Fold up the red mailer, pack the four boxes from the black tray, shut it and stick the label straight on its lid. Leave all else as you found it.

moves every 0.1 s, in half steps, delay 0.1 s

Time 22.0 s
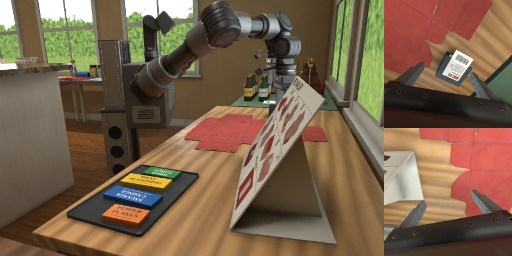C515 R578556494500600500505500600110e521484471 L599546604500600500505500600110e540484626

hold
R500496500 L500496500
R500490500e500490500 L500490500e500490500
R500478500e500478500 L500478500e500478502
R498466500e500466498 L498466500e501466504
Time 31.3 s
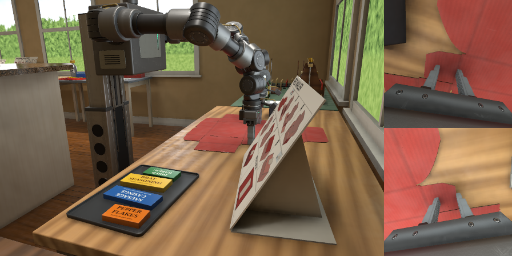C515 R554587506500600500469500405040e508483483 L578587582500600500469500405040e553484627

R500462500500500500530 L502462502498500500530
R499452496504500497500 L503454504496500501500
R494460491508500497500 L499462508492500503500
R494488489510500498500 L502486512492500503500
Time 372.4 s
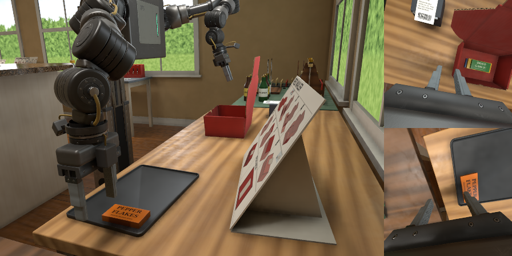C515 R453571369500600500536500593074e444484430 L546538601533594489468500405030e552443653

R500500500
R496500503
R473502511e444478481
R452500517e396462474
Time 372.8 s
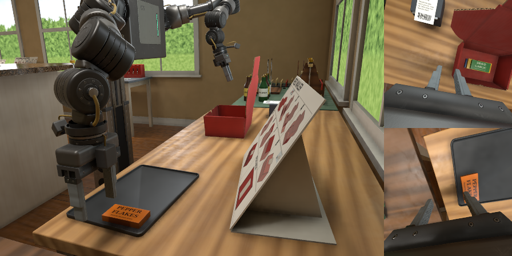C515 R452572370500600500536500593074e441483429 L547539601532594489468500405030e552443653

R440496519500498500500
R441494521
R456498518
R480498512
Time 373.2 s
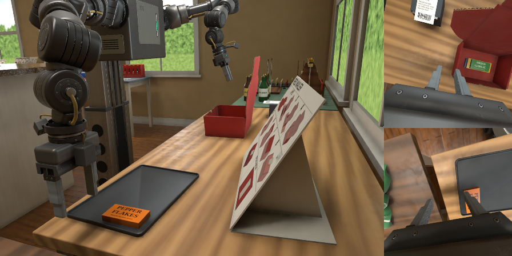C515 R440571373500600500536500593074e420476426 L546538601533594489468500405030e552443653

hold
hold
hold
hold
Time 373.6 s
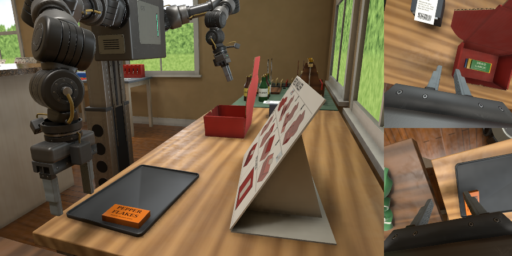C515 R440571374500600500536500593074e419476426 L546538601532594489468500405030e552443653

hold
hold
R502498500
hold
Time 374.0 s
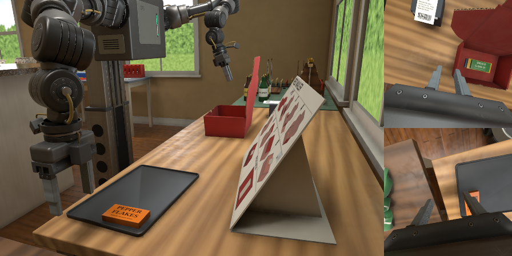C515 R440571374500600500536500593074e419476426 L546538601532594489468500405030e552443653

hold
hold
R523500492
R544502484
R556504482
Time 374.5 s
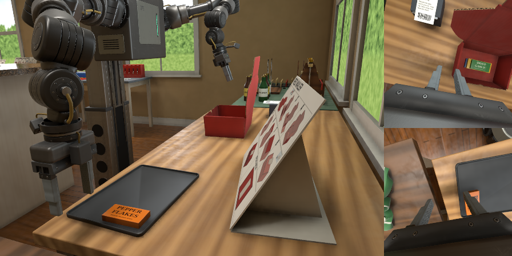C515 R443571373500600500536500593074e426478426 L546538601533594489468500405030e552443653

R546502484500502500500
R529498491
R511496496
R500498498498500500500
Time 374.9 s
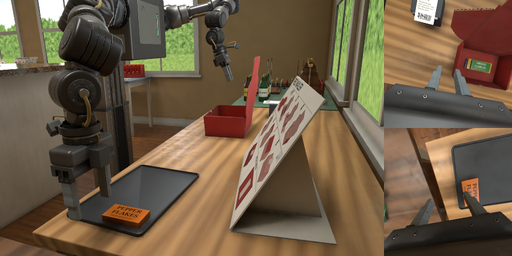C515 R451571370500600501536499593074e439482429 L547539601532594489468500405030e552443653

hold
hold
hold
hold
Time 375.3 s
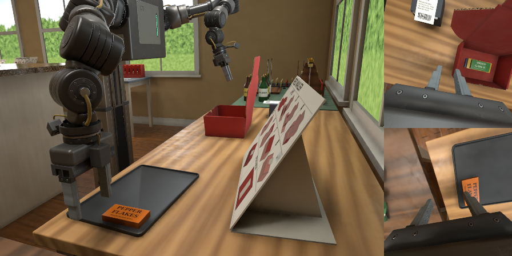C515 R451571370500600500536500593074e439482429 L546538601532594489468500405030e552443653

R470502513
R441500524500498500500
R425492523
R433492524
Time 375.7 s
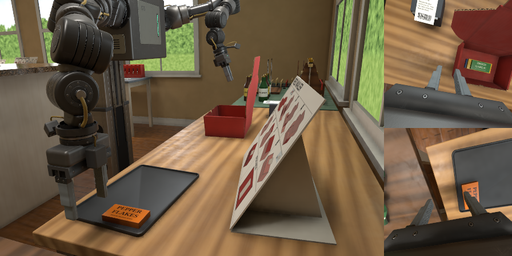C515 R444572373500600500536500593074e421478426 L547539601532594489468500405030e552443653

R458496517
hold
R501500504
hold
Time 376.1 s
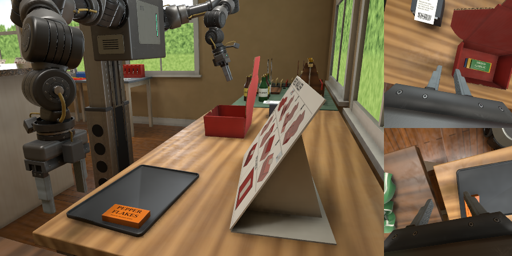C515 R437571376500600500536500593074e413475426 L546538601532594489468500405030e552443653

hold
R523500490
R551502481
R565502478e602526502
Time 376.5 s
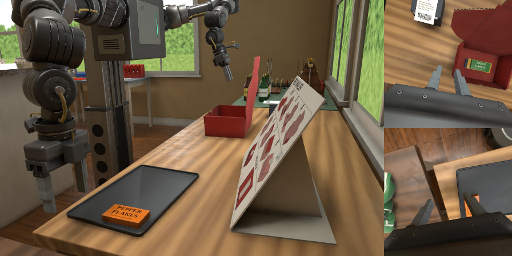C515 R439571375500600500536500593074e420478426 L546538601533594489468500405030e552443653

R560502481e603522508
R536498486e570512508
Re533508504
hold
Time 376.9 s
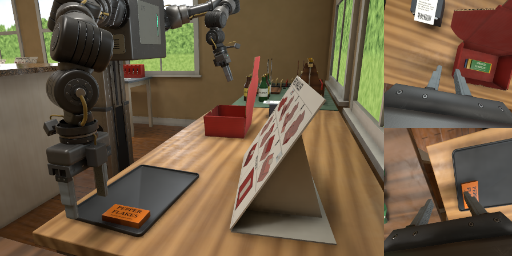C515 R449571371500600500535500593074e434481427 L547539601532594489468500405030e552443653

hold
hold
hold
hold
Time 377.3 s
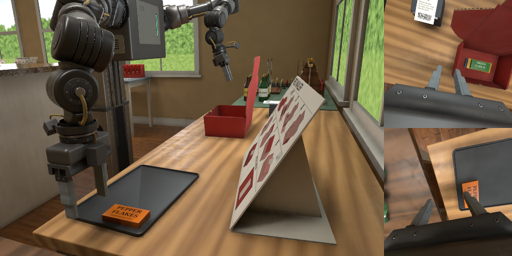C515 R449571371500600500536500593074e434481427 L546538601532594489468500405030e552443653

R502500502
hold
hold
hold
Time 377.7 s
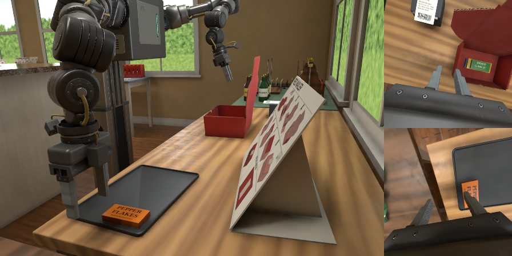C515 R449571371500600500536500593074e434481427 L546538601532594489468500405030e552443653

R468502512
R435500524
R415494527
R426492527
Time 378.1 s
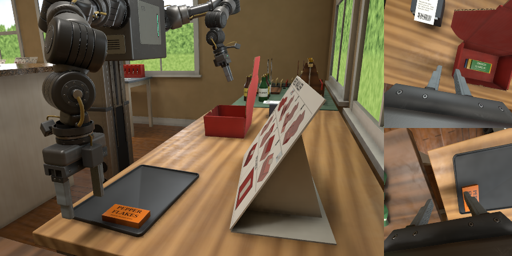C515 R442572374500600500536500593074e417477426 L547539601532594489468500405030e552443653

R454496518
hold
hold
hold
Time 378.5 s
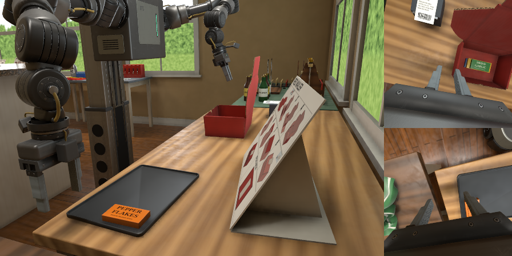C515 R434571377500600500536500593074e409474426 L546538601532594489468500405030e552443653

hold
hold
R498498502
R498498502
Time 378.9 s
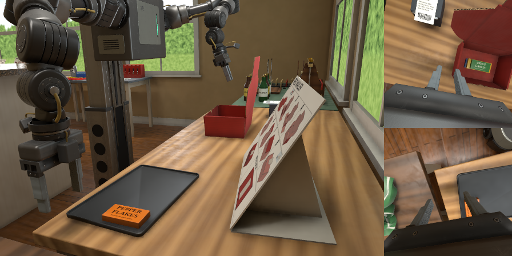C515 R433571377500600500536500593074e409474426 L546538601533594489468500405030e552443653

R496498501
hold
hold
R500500500
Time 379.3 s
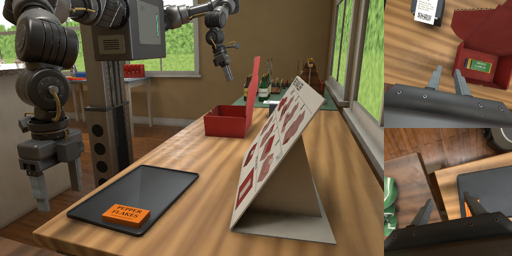C515 R433571377500600500536500593074e409474426 L546538601532594489468500405030e552443653

hold
R511500496
R534500486
R555502480
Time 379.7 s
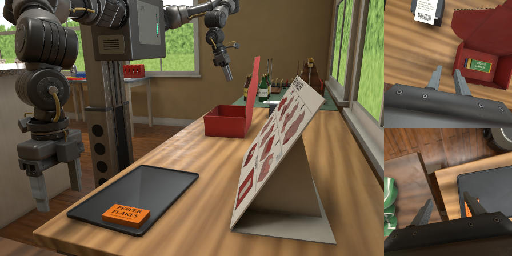C515 R434571376500600500536500593074e412475426 L546538601532594489468500405030e552443653

R561502477
R548500482
R527498491
hold
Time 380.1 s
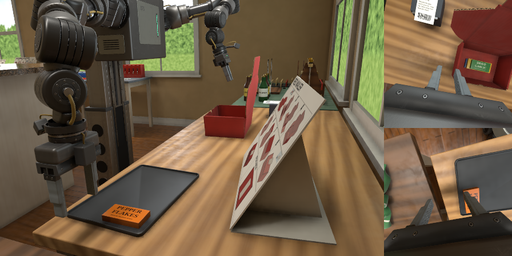C515 R445571372500600500536500593074e426480427 L547539601532594489468500405030e552443653

hold
R498500498
hold
hold
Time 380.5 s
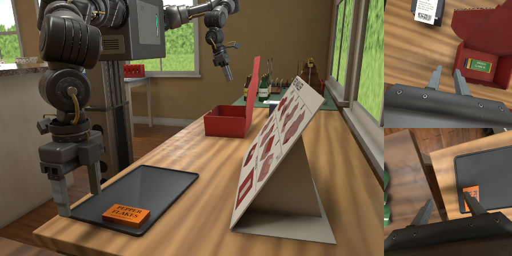C515 R445571372500600500536500593074e427480427 L546538601533594489468500405030e552443653

hold
hold
R500500502
hold
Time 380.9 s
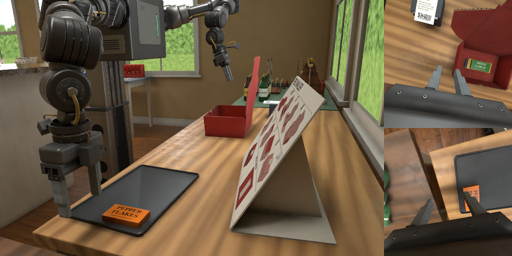C515 R445571372500600500536500593074e427480427 L546538601532594489468500405030e552443653

hold
hold
R470500513
R439498525
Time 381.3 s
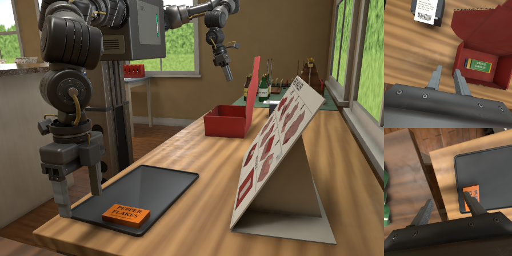C515 R445571372500600500535500593074e424479426 L546539601532594489468500405030e552443653

R422494530
R433494526
R460496517
hold
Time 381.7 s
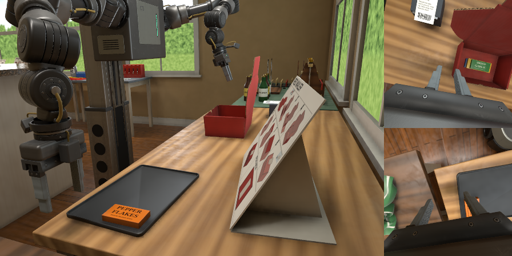C515 R431571378500600500536500593074e406473427 L546538601533594489468500405030e552443653

hold
R500502500
hold
R511500496
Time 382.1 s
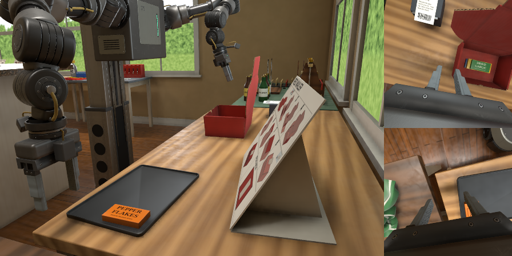C515 R431571378500600500536500593074e406473427 L547539601532594489468500405030e552443653

R538500485
R557502478
R561502477
R544502484
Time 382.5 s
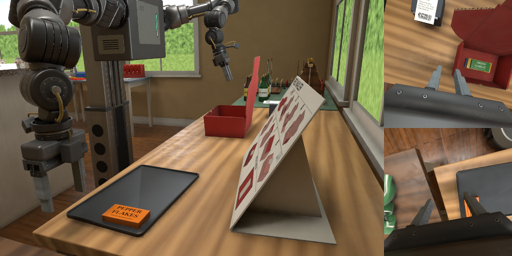C515 R439571375500600500536500593074e418478426 L546538601532594489468500405030e552443653

R521500492
R502498500
hold
hold
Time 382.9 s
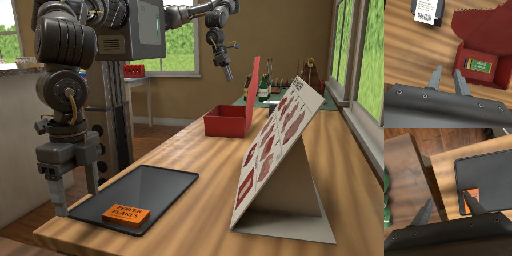C515 R443571374500600500536500593074e422479426 L546538601532594489468500405030e552443653

R471500509
R443500520
R427498525
R437496523
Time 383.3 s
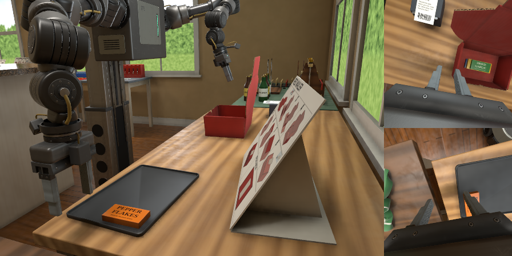C515 R438571375500600500536500593074e414477426 L547539601532594489468500405030e552443653

R464498514
R487500506
hold
hold
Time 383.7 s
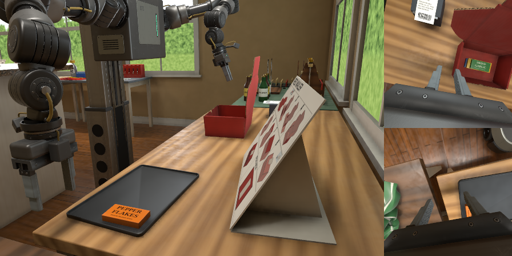C515 R429571378500600500536500593074e405472427 L546538601532594489468500405030e552443653

hold
R525498492
R552498483
R565500478e574528495
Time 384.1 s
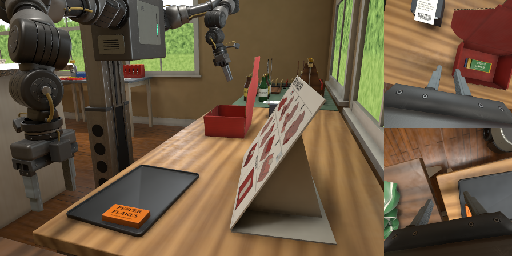C515 R432571377500600500536500593074e409475426 L546538602533594489468500405030e552443653

R555500480
R534498488
hold
hold
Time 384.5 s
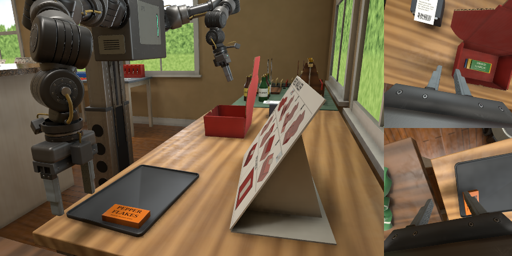C515 R442571374500600500536500593074e419478426 L547539601532594489468500405030e552443653

hold
hold
R502500500
hold
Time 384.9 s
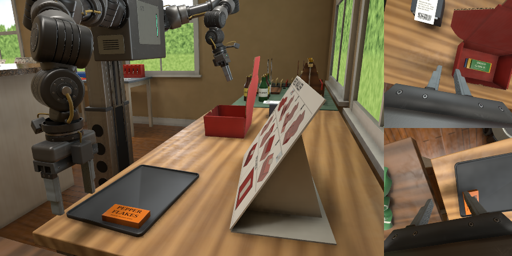C515 R441571374500600500536500593074e419478426 L546538601532594489468500405030e552443653

R502498500
hold
R502500500
hold
